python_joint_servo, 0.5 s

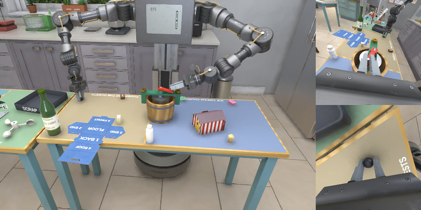R joints 72 73 -123 100 -41 -13 38, 325 -532 15, 0 0 -100, -96 27 0, 28. L joints 73 48 -116 112 5 11 -121, 455 84 207, 13 -93 -34, -99 -13 0, 8. Torso joints 852. Base. Camera 1457 124 702, -85 -10 -52, -12 99 1
right.servo_j([1.265, 1.277, -2.151, 1.747, -0.710, -0.222, 0.671])
right.gripper.move(0.028)
left.servo_j([1.273, 0.840, -2.024, 1.951, 0.084, 0.196, -2.118])
left.gripper.move(0.008)
torso.move(0.852)
base.move(0.000, 0.000, 0.000)

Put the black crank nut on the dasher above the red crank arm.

right.servo_j([1.322, 1.299, -2.137, 1.821, -0.788, -0.244, 0.599])
right.gripper.move(0.000)
left.servo_j([1.273, 0.841, -2.024, 1.952, 0.084, 0.197, -2.118])
left.gripper.move(0.009)
